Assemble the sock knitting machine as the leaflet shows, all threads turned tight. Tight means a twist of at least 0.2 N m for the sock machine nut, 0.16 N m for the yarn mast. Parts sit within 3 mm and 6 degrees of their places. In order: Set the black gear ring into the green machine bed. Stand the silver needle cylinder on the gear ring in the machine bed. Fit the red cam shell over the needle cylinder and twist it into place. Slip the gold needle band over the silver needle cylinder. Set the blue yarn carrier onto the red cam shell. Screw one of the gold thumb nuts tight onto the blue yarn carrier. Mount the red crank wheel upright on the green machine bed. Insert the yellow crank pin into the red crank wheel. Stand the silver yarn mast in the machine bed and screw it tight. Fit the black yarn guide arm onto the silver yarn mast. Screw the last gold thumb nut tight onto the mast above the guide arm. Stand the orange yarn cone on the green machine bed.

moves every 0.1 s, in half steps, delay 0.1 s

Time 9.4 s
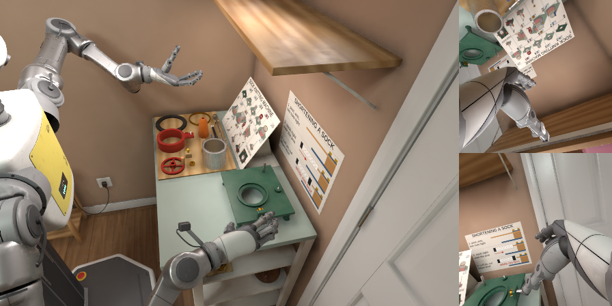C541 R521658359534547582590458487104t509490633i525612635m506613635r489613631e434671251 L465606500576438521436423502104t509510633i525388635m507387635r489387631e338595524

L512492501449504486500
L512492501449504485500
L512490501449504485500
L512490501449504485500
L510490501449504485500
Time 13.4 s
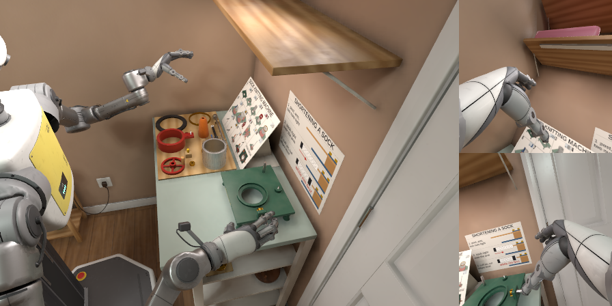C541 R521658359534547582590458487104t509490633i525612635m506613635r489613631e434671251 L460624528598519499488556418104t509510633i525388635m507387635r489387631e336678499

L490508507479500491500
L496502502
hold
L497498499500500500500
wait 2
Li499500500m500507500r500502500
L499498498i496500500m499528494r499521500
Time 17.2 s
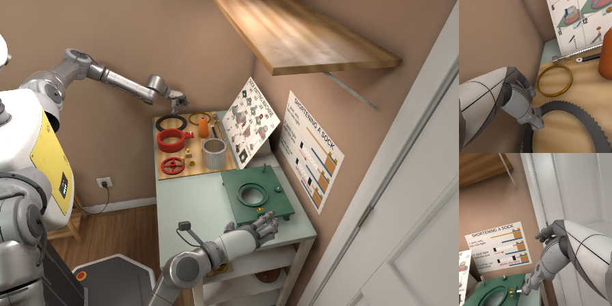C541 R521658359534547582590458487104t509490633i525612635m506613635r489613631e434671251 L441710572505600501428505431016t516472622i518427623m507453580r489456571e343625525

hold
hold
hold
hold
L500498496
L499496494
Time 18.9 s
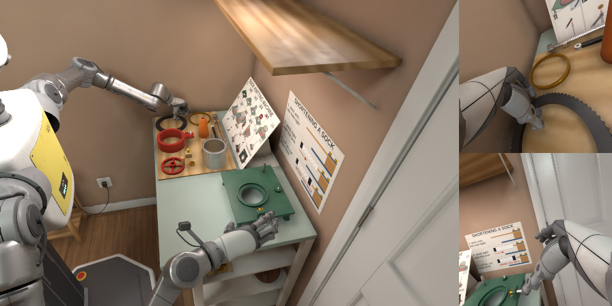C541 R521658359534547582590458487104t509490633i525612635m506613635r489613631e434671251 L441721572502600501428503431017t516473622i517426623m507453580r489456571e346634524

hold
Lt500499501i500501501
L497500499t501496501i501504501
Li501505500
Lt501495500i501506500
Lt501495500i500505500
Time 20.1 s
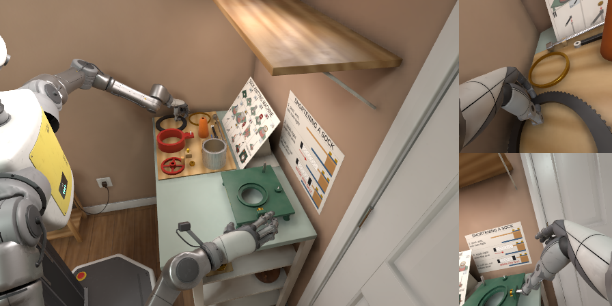C541 R521658359534547582590458487104t509490633i525612635m506613635r489613631e434672251 L441722572503600502428503431005t517464622i519433623m507453579r489456570e346635524

Lt502480492r500500497
Lt502479492i504520490m500500497r500500497
Lt502479492m500500497r500500497
Lt502479492m500500497r500500497
L498496496504502498500t502479492m500500497r500499497
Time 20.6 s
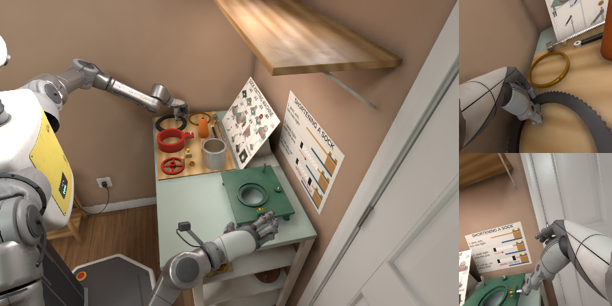C541 R521658359534547582590458487104t509490633i525612635m506613635r489613631e434672251 L441722572502600502428503430004t517464622i518434623m507453574r489456566e346635524

L495480496512502489500t502479492m500500497r500499497
L493460490520500478500t502480492m500500497r500499497
L489442488528500471500t502479491m500499497
L486438483530500468500t502479491r500499498
L482440480532500467500t502479491e424560459
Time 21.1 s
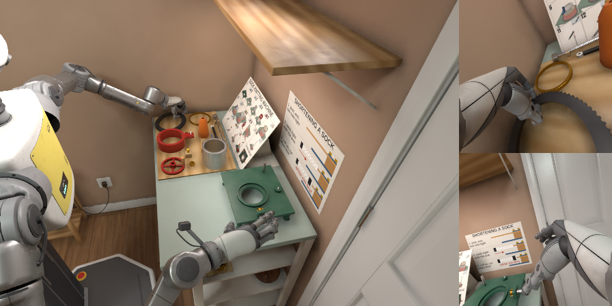C541 R521658359534547582590458487104t509490633i525612635m506613635r489613631e434671251 L440714571516597516430523433005t517464622i519434623m507453569r489455561e337638522

L480444479531502465500t502479491m500499499r499498499e426578447
L478446476531502465500t502479491e433594434
L473450476533500464500t502479491e440610419
L470452470534500466500t502479491e453626400
L468456470532500467500t502479491e471640379
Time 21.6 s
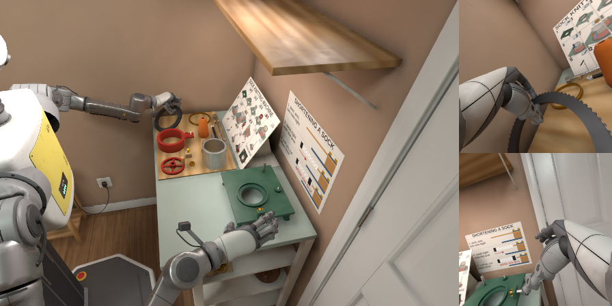C541 R521658359534547582590458487104t509490633i525612635m506613635r489613631e434671251 L436700567543581541442559444005t517464622i519434623m507451568r488453560e319657508

L469462471529500469500t502479491e495644364
L472466474527500470500t502479491e531652347
L476468477524500473500t502479491e589662323
L475480479521500480500t502479491e648654307
L477490478518500483500t502478491e667614329
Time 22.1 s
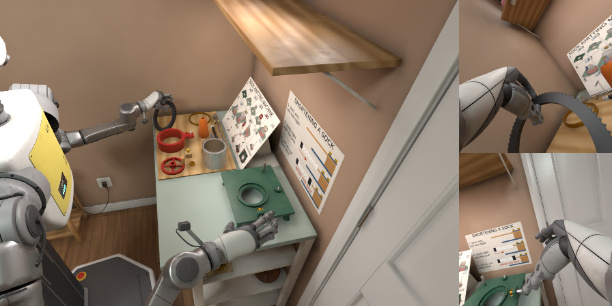C541 R521658359534547582590458487104t509490633i525612635m506613635r489613631e434672251 L429690561560557557459582461005t517465622i519434623m507451568r488453560e320692474

L478492476517500484500t502478490e644566370
L477486474518500479500t502479491e619536400
L468484470524500473500t502479491
L462484464529500469500t502479491
L463484461529500469500t502479491e580504437
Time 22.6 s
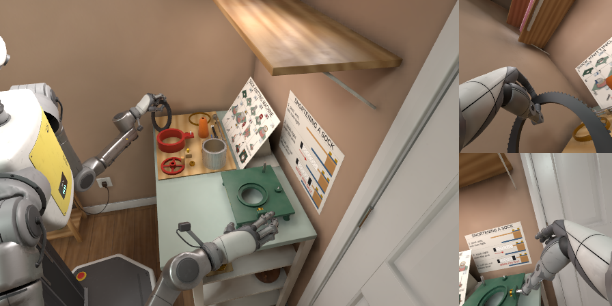C541 R521658359534547582590458487104t509490633i525612635m506613635r489613631e434671251 L423686555568535564474594476005t517464622i519434623m507451568r488453560e352709442

L467478468526498472500t502479491e541502462
L479462482517498482500t502479491e504502486
L492446493t502478491i503518491e480500506
L499440498t503477490i503516492e466500516
L498452496t502477490e466500516
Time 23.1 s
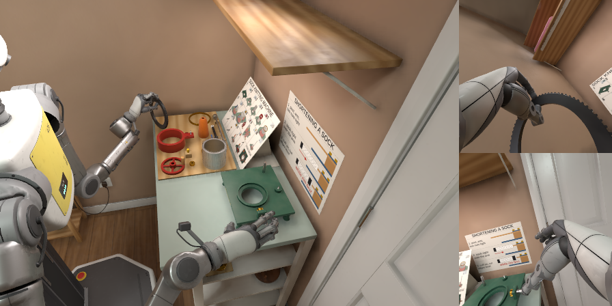C541 R521658359534547582590458487104t509490633i525612635m506613635r489613631e434671251 L417678550571515569489599490006t517466623i519436623m507451568r488453560e359709433

L499470498t502477490e481500510
Lt503477490e495498503
L499494498t502477490
Lt503477490
L502486492500502500500t503477490
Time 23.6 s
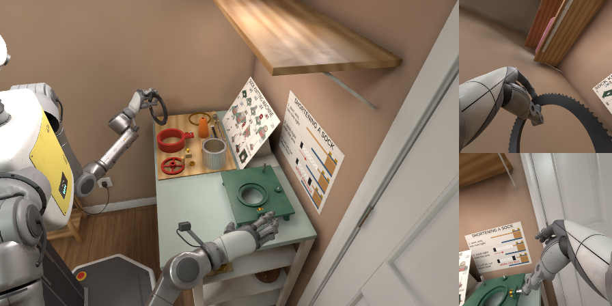C541 R521658359534547582590458487104t509490633i525612635m506613635r489613631e434671251 L418673549571515569489599490006t517466623i520436623m507451568r488453560e355709435

L515462478500506500500t503477490
L527442461500510500500t503477490
L537434446500512500500t503477490
L541438437499514498500t503477490
L544444431499518498500t503477490
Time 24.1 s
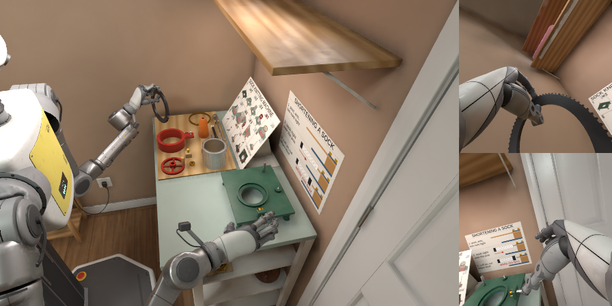C541 R521658359534547582590458487104t509490633i525612635m506613635r489613631e434671251 L424663541576515564489599490006t517466623i520436623m507451568r488453560e351709436

L544456426499520498500t503477490
L544468422500520500500t503477490
L545480419498520501500t503477490
L547488418498520501500
L547494418499522498500
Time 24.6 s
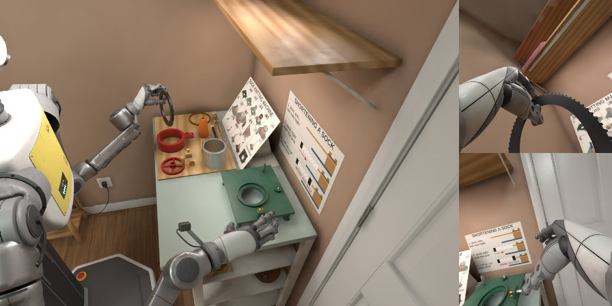C541 R521658359534547582590458487104t509490633i525612635m506613635r489613631e434671251 L435655523584515552488599491006t517466623i520436623m507451568r488453560e343709435

L546496416499522498500e505502479
L546498416500522500500e504502482
L546498416498522501500e501500488
L546498416500522500500e499500494
L545498419500522500500
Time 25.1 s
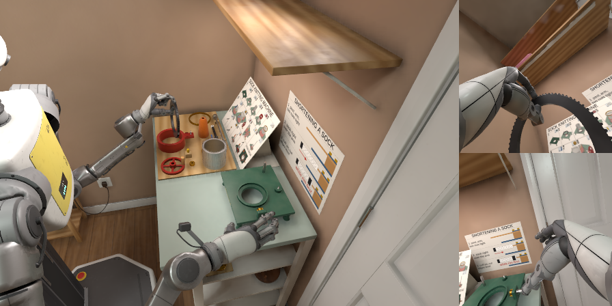C541 R521658359534547582590458487104t509490633i525612635m506613635r489613631e434671251 L449654499593515534487599492006t517466623i520436623m507451568r488453560e344709430

L547498418498522501500
L547498418497520499500i502515493
L547498418499520498500
L549498419500522500500
L553498421498522501500
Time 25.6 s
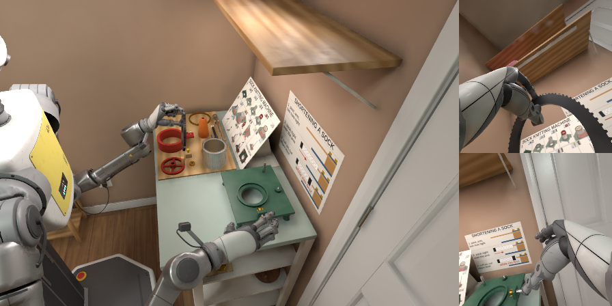C541 R521658358534547582590458487104t509490633i525612635m506613635r489613631e434672251 L462655477597514517486599494006t517466623i520436623m507451568r488453560e346709427

L555500425498520501500e532502501
L559502428500520500500e543502495
L565504431500520500500e543502509
L570506435498520501500t505477489e544502522
L572506441498518501500e548500526
